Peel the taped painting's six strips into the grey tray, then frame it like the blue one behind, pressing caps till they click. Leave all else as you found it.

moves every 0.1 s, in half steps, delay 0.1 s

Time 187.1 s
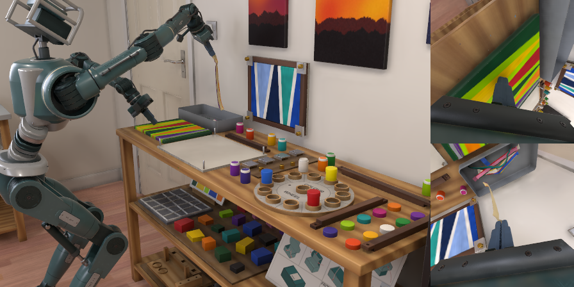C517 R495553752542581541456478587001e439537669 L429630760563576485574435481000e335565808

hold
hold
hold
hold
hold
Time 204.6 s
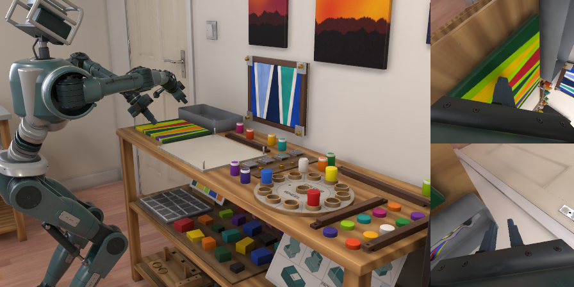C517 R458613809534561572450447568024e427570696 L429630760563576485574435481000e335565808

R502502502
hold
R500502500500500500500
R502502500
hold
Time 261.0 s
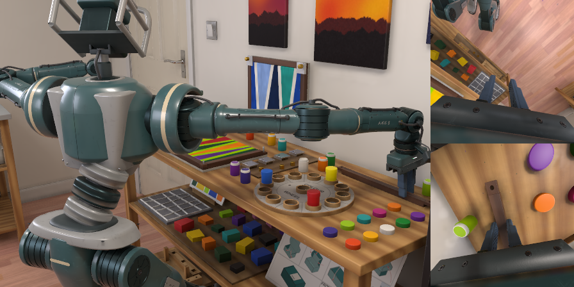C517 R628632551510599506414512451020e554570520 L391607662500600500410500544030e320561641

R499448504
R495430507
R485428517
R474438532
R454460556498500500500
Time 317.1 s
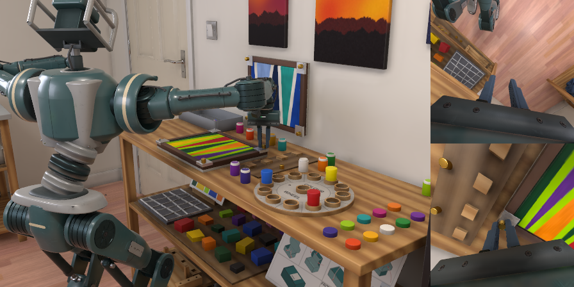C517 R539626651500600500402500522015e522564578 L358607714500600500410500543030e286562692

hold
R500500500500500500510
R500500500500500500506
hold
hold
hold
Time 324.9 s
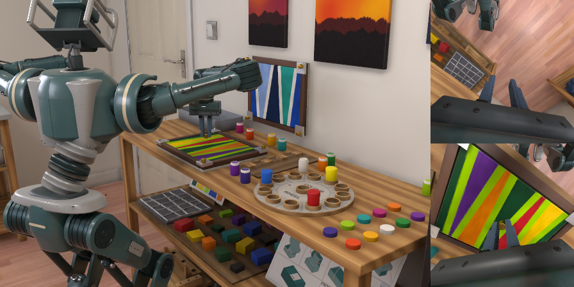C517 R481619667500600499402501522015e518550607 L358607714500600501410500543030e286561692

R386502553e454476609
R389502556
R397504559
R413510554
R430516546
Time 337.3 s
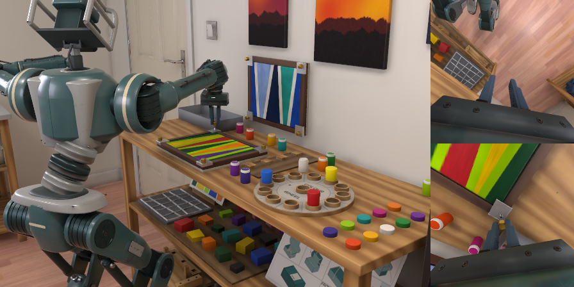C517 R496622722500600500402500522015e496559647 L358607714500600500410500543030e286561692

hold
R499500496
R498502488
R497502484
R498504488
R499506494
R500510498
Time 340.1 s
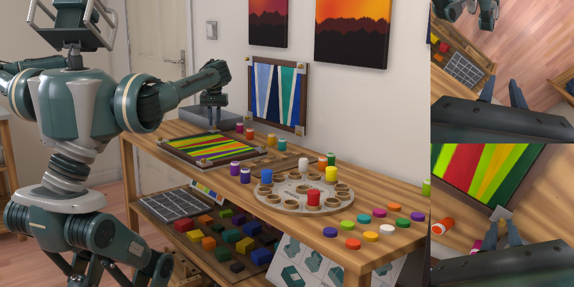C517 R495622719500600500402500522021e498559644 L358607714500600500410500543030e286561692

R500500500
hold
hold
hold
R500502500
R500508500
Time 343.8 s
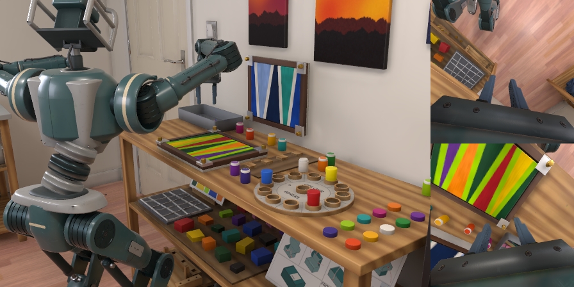C517 R488595700500600500402500522050e506542627 L358607714500600500410500543030e286561692

done
